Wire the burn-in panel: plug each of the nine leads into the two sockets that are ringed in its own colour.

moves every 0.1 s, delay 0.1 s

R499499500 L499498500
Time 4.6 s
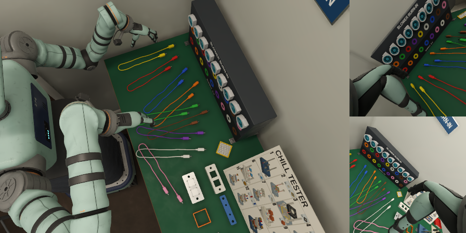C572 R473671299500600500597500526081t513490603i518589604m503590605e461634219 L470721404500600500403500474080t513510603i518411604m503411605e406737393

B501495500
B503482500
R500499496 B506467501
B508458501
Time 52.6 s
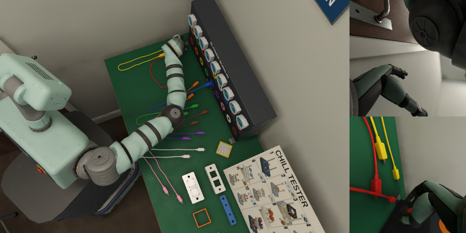C572 R515757427560577523464500593003t515526591i516547592m505536563e500721322 L373717370569428506562555444080t513510603i518411604m503410605e296759320

Rt500503500i500496499
Rt500504500
R500498499t500505499
R502498500t500505500i500499500
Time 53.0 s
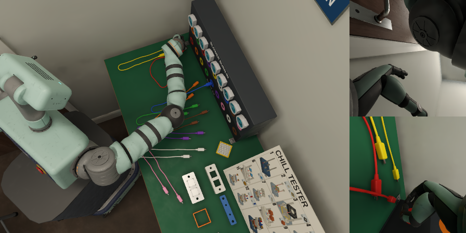C572 R515757427560577523464500593000t515531591i516543591m505536563e500721322 L373717370569428506562555444080t513510603i518411604m503410605e296759320

R504498500t500505500i500499500
R505498500t500504500
R505499500t500502499i500498499
R505499499i501496498m500500498
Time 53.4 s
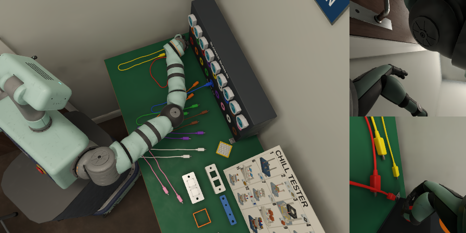C572 R517757427560577523464500593000t514534591i516543592m505536563e499720323 L373717370569428506562555444080t513510603i518411604m503410605e296759320

R505498499t501502498m500500497
R505498499
R505499499m500500497
Rt500502499
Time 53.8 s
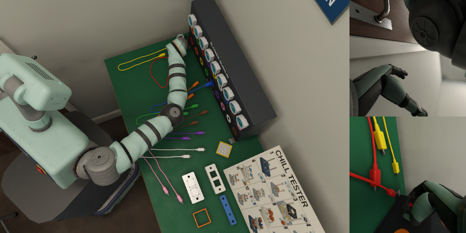C572 R519757427560577523464500593000t515533591i516542592m505536560e499720323 L373717370569428506562555444080t513510603i518411604m503410605e296759320

Rm500500498
hold
Ri500498499
R499498498i500499499
R495497497500499501500t500498499i500503499m500500501
R491496495501498500500t500491501i499511500m500500502
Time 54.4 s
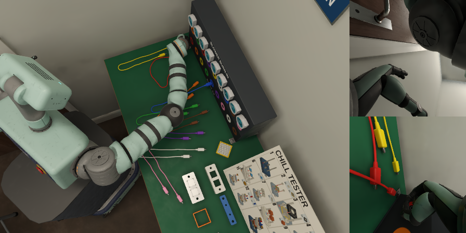C572 R520757427560577523464500593000t515533591i516542592m505536558e499720323 L373717370569428506562555444080t513510603i518411604m503410605e296759320

R491495495501493500500t500487500i498515500m500499503
R494495496500488500500i498514501m500500504
R495497497500484500500i499507500
R496498497500482500500
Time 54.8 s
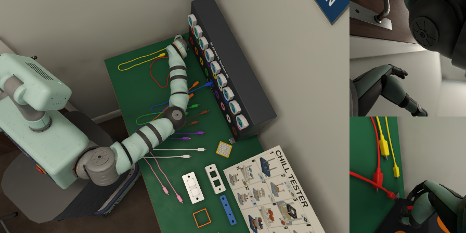C572 R516756426556577531452500587012t514522590i514557592m505536561e502720319 L373717370569428506562555444080t513510603i518411604m503410605e296759320

R497497498500482500500
R497496498500482500500
R497496498500483500500
R498496499500485500500
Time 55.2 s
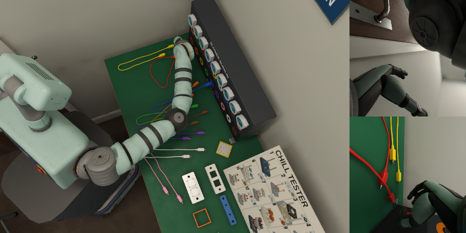C572 R515755426547577544432500573014t514520590i514558591m505536562e503721319 L373717370569428506562555444080t513510603i518411604m503410605e296759320

R499500500500491500500
R499505500500496500500
hold
R500500499
